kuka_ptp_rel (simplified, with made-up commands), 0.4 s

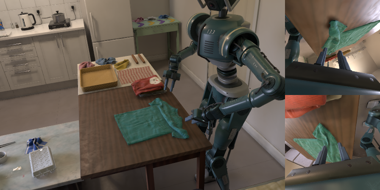R joints -32 46 -9 138 33 -60 -57, 280 -206 865, 40 34 -86, -91 0 -42, 36. L joints 35 81 -93 125 -35 0 35, 288 195 870, 38 -69 -61, 85 -1 53, 35. Torso joints 474. Base. Camera 733 1238 1656, -16 -86 -48, -97 23 -9

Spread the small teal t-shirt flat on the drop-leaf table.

R: PTP_REL {A1 10.29, A2 0.42, A3 -3.04, A4 0.55, A5 6.26, A6 -14.05, A7 4.48}
L: PTP_REL {A1 9.72, A2 -1.29, A3 -1.97, A4 6.83, A5 74.98, A6 -19.98, A7 -63.54}
L: GRIP(37.1)
